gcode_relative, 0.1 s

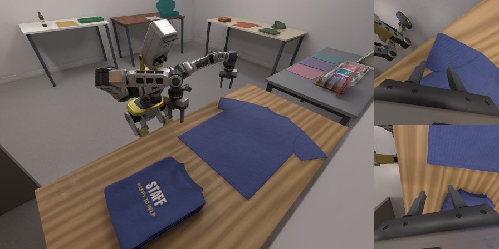R 433 -128 987, 3 -4 -100, 95 32 2, 55. L 329 397 939, 0 -1 -100, 74 67 0, 53. Base. Camera 972 -550 1540, -56 51 -65, 66 75 2

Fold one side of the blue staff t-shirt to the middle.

T1 G91 G1 X-1.4 Y8.7 Z-11.8 A0.5 B0.1 C-3.2 S50.0
T2 G91 G1 X-1.7 Y2.2 Z-6.9 A0.0 B0.0 C-2.3 S49.0
